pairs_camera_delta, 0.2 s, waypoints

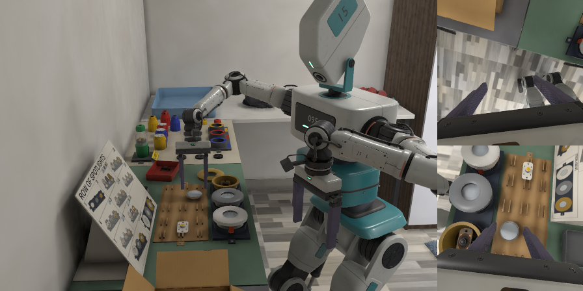R -91 150 1640, 3 100 -2, -100 3 -3, 74. L 243 217 1134, 1 93 36, -43 -32 85, 128. Base. Camera 778, -1 -93 -36

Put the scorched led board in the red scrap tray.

R: position x=+7 y=-36 z=-10 rotation rx=+1.1 ry=-0.1 rz=+0.3 | L: position x=+0 y=+0 z=+0 | base forward=+0 left=+0 turn_left=+0.0
